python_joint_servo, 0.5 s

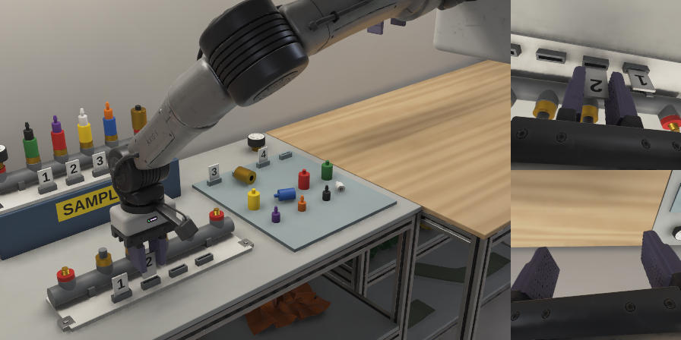R joints 72 52 -78 132 80 -95 78, 380 -202 1057, 0 0 -100, 0 100 0, 94. L joints 29 83 -72 89 83 -48 -2, 327 602 824, 0 0 -100, 17 99 0, 25. Torso joints 420. Base. Camera -408 1152 1428, 60 -67 -44, -75 -66 -1
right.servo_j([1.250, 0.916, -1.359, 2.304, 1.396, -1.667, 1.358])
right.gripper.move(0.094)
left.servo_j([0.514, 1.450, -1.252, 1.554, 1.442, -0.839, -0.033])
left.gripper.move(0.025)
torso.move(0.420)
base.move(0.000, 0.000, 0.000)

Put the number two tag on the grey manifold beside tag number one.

left.servo_j([0.502, 1.428, -1.257, 1.527, 1.437, -0.821, -0.038])
left.gripper.move(0.000)
